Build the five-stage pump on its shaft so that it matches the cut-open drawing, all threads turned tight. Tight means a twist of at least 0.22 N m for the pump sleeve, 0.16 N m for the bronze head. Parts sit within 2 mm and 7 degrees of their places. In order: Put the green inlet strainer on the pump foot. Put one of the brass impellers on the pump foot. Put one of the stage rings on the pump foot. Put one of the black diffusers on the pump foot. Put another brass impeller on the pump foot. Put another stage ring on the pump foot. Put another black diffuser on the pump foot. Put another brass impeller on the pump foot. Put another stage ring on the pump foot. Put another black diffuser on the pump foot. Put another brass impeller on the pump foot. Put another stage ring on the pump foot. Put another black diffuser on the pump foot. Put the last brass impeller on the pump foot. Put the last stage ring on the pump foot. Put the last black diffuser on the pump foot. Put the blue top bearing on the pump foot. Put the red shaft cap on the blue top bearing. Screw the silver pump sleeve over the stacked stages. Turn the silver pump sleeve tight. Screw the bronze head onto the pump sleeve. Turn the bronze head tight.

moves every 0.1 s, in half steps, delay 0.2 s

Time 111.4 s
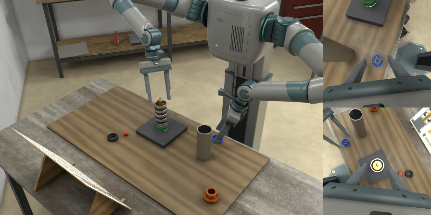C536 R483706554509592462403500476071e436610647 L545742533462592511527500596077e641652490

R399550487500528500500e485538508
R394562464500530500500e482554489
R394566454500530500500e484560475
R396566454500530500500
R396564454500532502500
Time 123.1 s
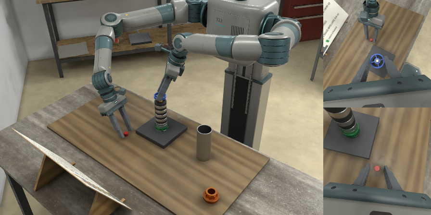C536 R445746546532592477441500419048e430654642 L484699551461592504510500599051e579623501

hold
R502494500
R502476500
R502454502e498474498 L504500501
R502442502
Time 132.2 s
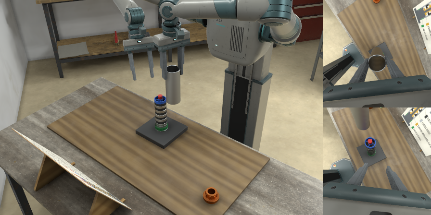C536 R464692577510592461403500475067e433610679 L496666539500600500413500451059e580594514

R404510575502500502503 L455508551500476502500
R423508560 L477506527
R446504544e506524548 L494502511500494500500
R471502526
hold
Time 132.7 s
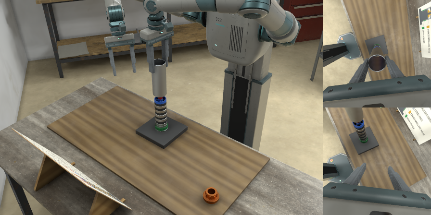C536 R443694592510592462403500475079e432623702 L484666551500600500425500434059e567591525

hold
hold
hold
hold
hold
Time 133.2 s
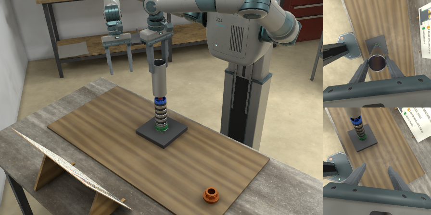C536 R441695595509592462403500475079e433624705 L484667551500600500425500434059e566592526

R506496499 L506494499
hold
L506494501
hold
hold
hold
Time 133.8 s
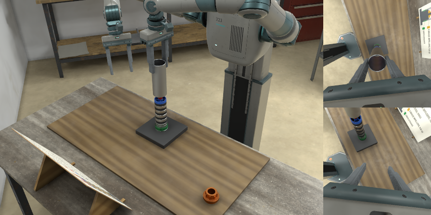C536 R441695594509592462403499475079e433624705 L484667551500600500425500434059e566592526

L504504501
L506512501
L506520499
L506520499
L504520499
L504518501
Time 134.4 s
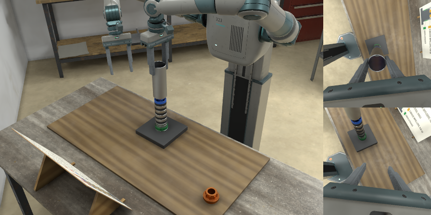C536 R441695594509592462403499475079e433624705 L485670551500600500425500434059e566592525

L504516503
L504512503
L504506501
hold
hold
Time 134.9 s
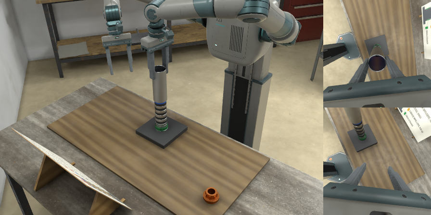C536 R441695595509592462403499475079e433624705 L484674551500600500425500434059e565594524

hold
L504512501
L504532501
L504550501
L504556501
L506560501
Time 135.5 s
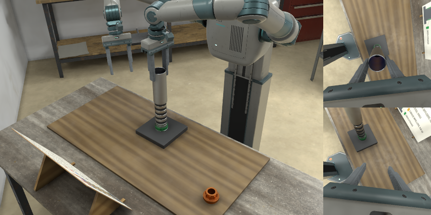C536 R441695595509592462403499475079e433624705 L484677551500600500425500434059e565596523

L506562501
L506562503
L504562501
L504562501
L504560501
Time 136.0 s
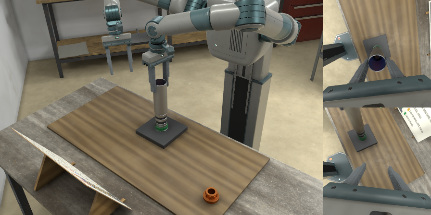C536 R441695594509592462403499475079e433624705 L485691551500600500425500434059e562602521

L504550503
L504540501
L504528501
L506520501
hold
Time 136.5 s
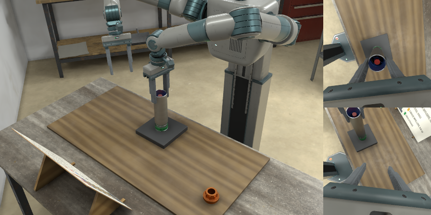C536 R441695594509592462403499475079e433624705 L484704551500600500425500434059e559608520

hold
hold
L506500503500526500500
L506500503500554500500
L506500503500590500500
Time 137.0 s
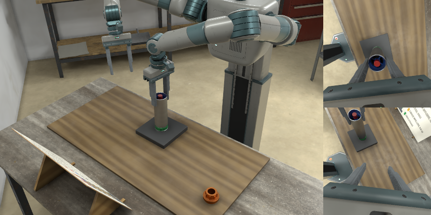C536 R441695595509592462403499475079e433624705 L484707551500600500425500434059e559610519

L506502503500612500500
L506502503500628500500
L504502503500632500500
L504502503500634500500
L504502503502634500500e498536488
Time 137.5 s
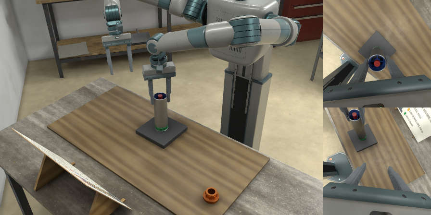C536 R441695594509592462403499475079e433624705 L485707551500600500400500490059e559615516

L504502503502636500500
L504502503500636500500
L504502503500636498500
L504502503500634498500
L504502503500634498500
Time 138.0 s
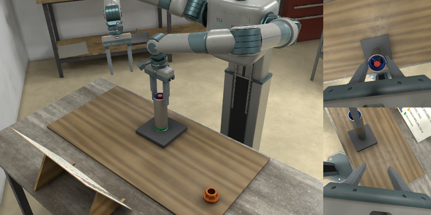C536 R441695595509592462403499475079e433624705 L485707551500600500437500578059e559621513

L504502503500634498500
L504502503500636500500e497524495
L504502503500636500500
L504502503500636500500
L504502503500636500500
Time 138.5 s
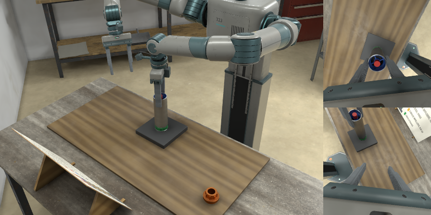C536 R441695594509592462403499475079e433624705 L485707551500600500531500595059e560627511

L504502503500636500500
L504502503500634500500
L504502503500634500500
L504502503500634500500e496518499
L504502503500636500500
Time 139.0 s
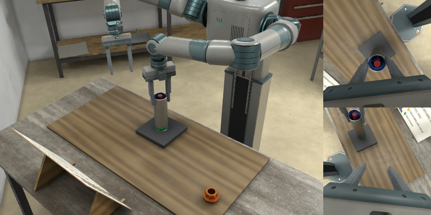C536 R441695594509592462403499475079e433624705 L485707551500600500597500525059e559632510

L504502503500636500500
L504502503500636500500
L506502503500634500500
L506502503500634500500
L506502503500632500500e498512500
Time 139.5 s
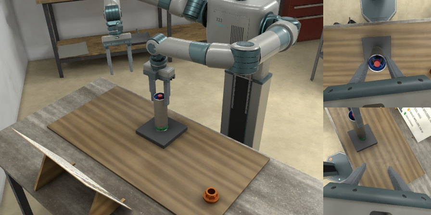C536 R441695595509592462403499475079e433624705 L484707551500600500574500433059e559635510

L506502503500618500500
L506502503500596500500
L506502503500560500500
L506502503500530500500
hold
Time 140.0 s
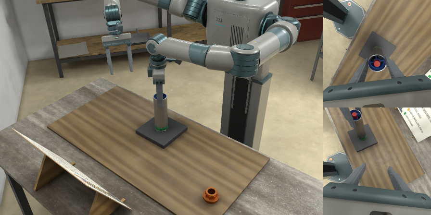C536 R441695595509592462403499475079e433624705 L484707551500600500493500400059e559637510

hold
hold
L506504503500502502514
hold
hold
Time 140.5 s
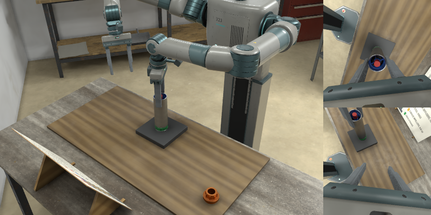C536 R441695594509592462403499475079e433624705 L484707551500600500481500402059e559638509

L504500499500500500500
L502498500500496500500
L502498500500474500500
L504498501500446500500
L504498501500410500500
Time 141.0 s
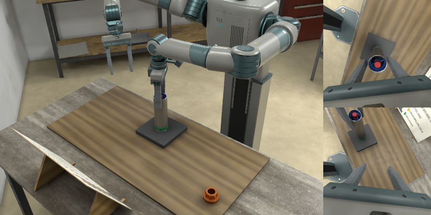C536 R441694595509592462403499475079e433624705 L485708551500600500481500402073e559638509

L504498501500386500500
L502496500500370500500
L502496500502364500500e499482504
L504496501502362500500
L504498501500362500500
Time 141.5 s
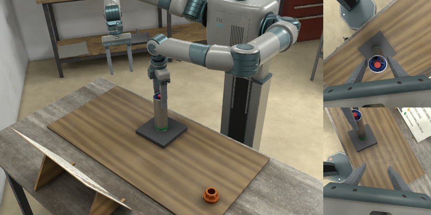C536 R441695595509592462403499475079e433624705 L485708551500600500543500410073e559637510

L504496499500364500500
L504498501500364500500
L504498501500362502500
L502498500500362502500
L502496500500362502500
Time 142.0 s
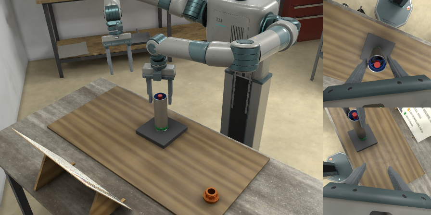C536 R441694595509592462403499475079e433624705 L485707551500600500599500490073e559633510

L504496501500364500500e499478506
L504496501502364500500
L504496501502362500500
L502498500500362500500
L504498501500362500500
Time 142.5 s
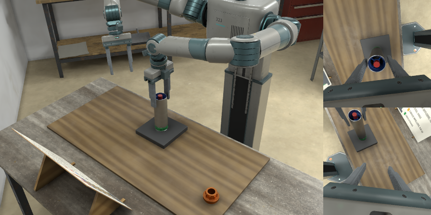C536 R441694595509592462403499475079e433624705 L485707551500600500561500579073e559629511

L504498501500362500500
L504496501500364502500e498474510
L504496501500364500500
L504498501500366500500
L502496500500382500500
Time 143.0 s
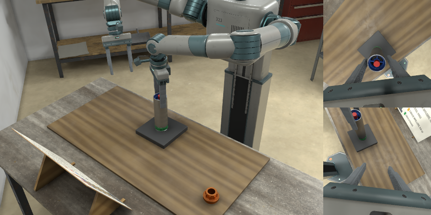C536 R441695595509592462403499475079e433624705 L485707551500600500464500593073e559624512

L502498500500404500500
L502498498500438500500
hold
L504498501
hold
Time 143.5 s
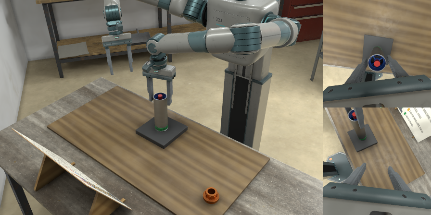C536 R441695595509592462403499475079e433624705 L485707551500600500408500538073e559619514

hold
L504498501500500500476
hold
hold
hold
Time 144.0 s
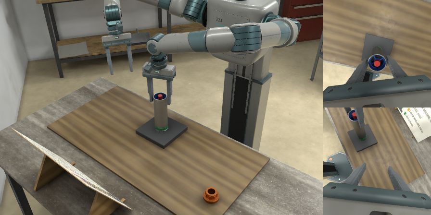C536 R441695595509592462403499475079e433624705 L485707551500600500406500534059e559619514

L504498501500504500500
L504498501500526500500
L504498501500556500500
L504498501500590500500e497518495
L504498501500614500500
L502498500500630500500
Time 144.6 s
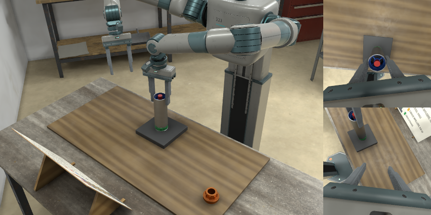C536 R441695594509592462403499475079e433624705 L485707551500600500414500552059e559620514

L502498500500636500500
L502498500500636502500
L502498502500636502500
L502498502500636502500
L502498502500638500500e496520497
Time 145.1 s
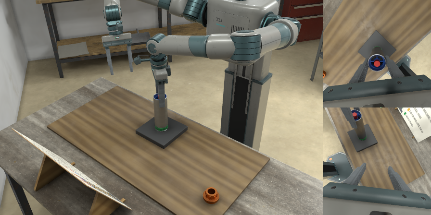C536 R441695594509592462403499475079e433624705 L485707551500600500493500600059e559625512

L502498502500638500500
L501498504500638500500
L503498505500638500500
L503498505500638500500
L503498505500638500500
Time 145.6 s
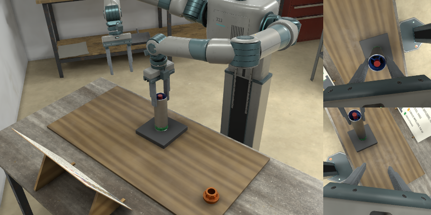C536 R441695594509592462403499475079e433624705 L485707550500600500582500558059e559630511

L503498505500638500500
L503498505500636500500e498520498
L505498505500636500500
L505498505500638500500
L505498505500638500500
